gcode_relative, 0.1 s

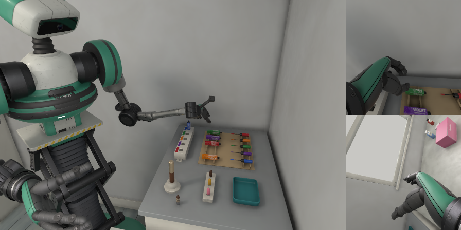R 536 -148 301, 59 79 17, 79 -53 -31, 96, tips 15 -12 123, 21 106 124, 4 106 125, -13 107 122, -28 104 102. L 278 618 99, 18 59 -79, 78 -57 -25, 28, tips 15 -25 124, 24 -68 126, 7 -68 125, -10 -40 65, -22 -39 59. Base. Camera 896 -253 610, -65 64 -42, 72 70 -4

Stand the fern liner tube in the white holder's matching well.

T2 G91 G1 X8.7 Y5.8 Z-5.3 A-5.4 B2.2 C-2.1 S27.6
